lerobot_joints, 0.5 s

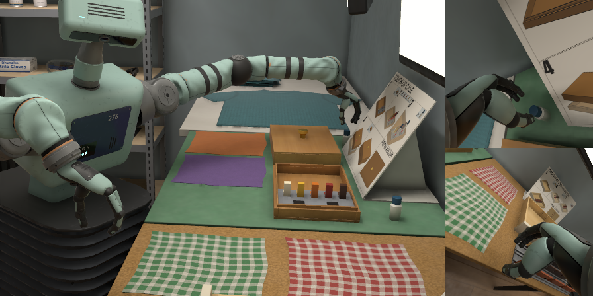R joints 37 114 -8 128 111 -60 49, 485 -299 143, 0 0 -100, 96 30 0, 44, tips 13 11 104, 20 67 105, 5 68 105. L joints 39 101 -32 45 105 -67 53, 446 814 91, 0 0 -100, -39 -92 0, 36, tips 13 -15 105, 20 -63 105, 5 -63 105. Torso joints 106. Base. Camera 1157 -868 553, -56 77 -30, 81 59 1
{"right_j1.pos": 36.9, "right_j2.pos": 113.5, "right_j3.pos": -7.6, "right_j4.pos": 127.9, "right_j5.pos": 110.7, "right_j6.pos": -60.0, "right_j7.pos": 48.9, "right_grip.pos": 54, "right_thumb_x.pos": 12.7, "right_thumb_y.pos": 11.3, "right_thumb_z.pos": 104.2, "right_index_x.pos": 19.8, "right_index_y.pos": 67.2, "right_index_z.pos": 105.1, "right_middle_x.pos": 5.2, "right_middle_y.pos": 67.9, "right_middle_z.pos": 105.0, "left_j1.pos": 39.4, "left_j2.pos": 101.1, "left_j3.pos": -31.8, "left_j4.pos": 45.0, "left_j5.pos": 104.5, "left_j6.pos": -66.5, "left_j7.pos": 52.7, "left_grip.pos": 44, "left_thumb_x.pos": 12.6, "left_thumb_y.pos": -15.2, "left_thumb_z.pos": 104.8, "left_index_x.pos": 19.9, "left_index_y.pos": -63.4, "left_index_z.pos": 105.4, "left_middle_x.pos": 5.3, "left_middle_y.pos": -63.4, "left_middle_z.pos": 105.4, "t1.pos": 106.3, "forward.pos": 0.0, "left.pos": 0.0, "turn_left.pos": 0.0}

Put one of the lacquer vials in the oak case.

{"right_j1.pos": 36.9, "right_j2.pos": 113.5, "right_j3.pos": -7.6, "right_j4.pos": 127.9, "right_j5.pos": 110.7, "right_j6.pos": -60.1, "right_j7.pos": 48.9, "right_grip.pos": 55, "right_thumb_x.pos": 12.8, "right_thumb_y.pos": 11.0, "right_thumb_z.pos": 104.2, "right_index_x.pos": 19.8, "right_index_y.pos": 67.4, "right_index_z.pos": 105.1, "right_middle_x.pos": 5.2, "right_middle_y.pos": 67.6, "right_middle_z.pos": 105.4, "left_j1.pos": 39.0, "left_j2.pos": 101.3, "left_j3.pos": -31.9, "left_j4.pos": 45.7, "left_j5.pos": 104.6, "left_j6.pos": -66.3, "left_j7.pos": 53.2, "left_grip.pos": 45, "left_thumb_x.pos": 12.5, "left_thumb_y.pos": -15.4, "left_thumb_z.pos": 104.8, "left_index_x.pos": 19.9, "left_index_y.pos": -62.6, "left_index_z.pos": 105.4, "left_middle_x.pos": 5.2, "left_middle_y.pos": -62.7, "left_middle_z.pos": 105.4, "t1.pos": 106.3, "forward.pos": 0.1, "left.pos": -0.1, "turn_left.pos": 0.0}
